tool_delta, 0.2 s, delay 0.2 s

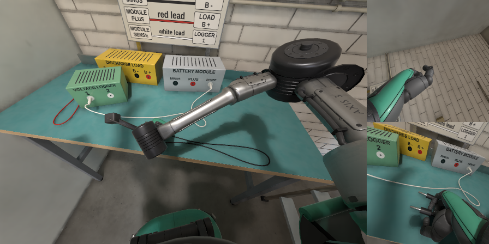R -110 402 264, -33 94 10, 30 0 95, 10, tips 18 30 107, 18 64 108, 6 44 74, -10 40 66, -22 40 59. L -213 -347 134, 58 -51 63, 75 3 -66, 0, tips 51 -88 73, 17 -80 125, 4 -87 125, -13 -88 121, -28 -92 108. Base. Head -12 40. Camera 398, 3 76 65, 100 -4 0

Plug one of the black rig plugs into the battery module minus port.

R500501500500500500493t500504500i501492500m500500500r500500499l500500500 L500499500t500500500i500500500r499500500l500499499 B500500500
